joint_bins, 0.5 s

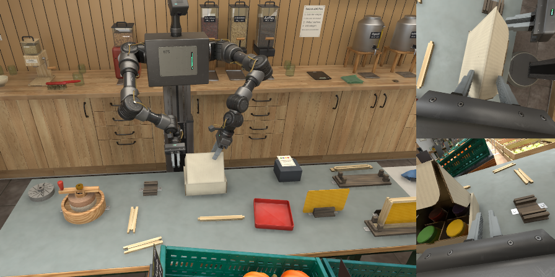R joints 64 6 -121 95 -46 -92 -10, 529 -66 961, 90 -4 -44, -6 -100 -3, 14. L joints 93 23 -124 81 -35 19 -119, 591 124 1049, 0 -42 -91, -100 8 -4, 50. Torso joints 939. Base. Camera 1853 -141 1910, -84 16 -51, 17 98 1

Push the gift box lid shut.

186 120 46 158 224 191 92 93 120 143 127 167 150 65 118 116 127 128 128 128
